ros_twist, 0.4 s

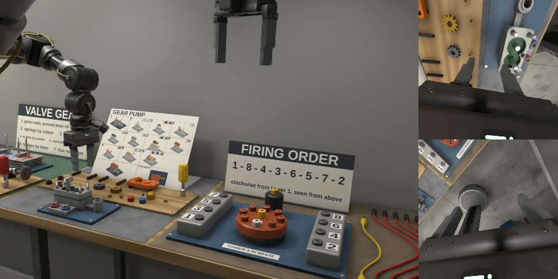R 499 -389 487, 0 0 -100, 0 -100 0, 110. L 438 299 120, 0 0 -100, -92 -39 0, 52. Camera 36 -891 484, 60 77 -22, 79 -61 3

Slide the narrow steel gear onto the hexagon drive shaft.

right_twist: {linear: {x: 0.000, y: 0.000, z: 0.000}, angular: {x: 0.00, y: 0.00, z: 0.00}}
right_gripper: {position: 0.110}
left_twist: {linear: {x: 0.143, y: 0.123, z: -0.114}, angular: {x: 0.01, y: 0.01, z: -0.30}}
left_gripper: {position: 0.052}
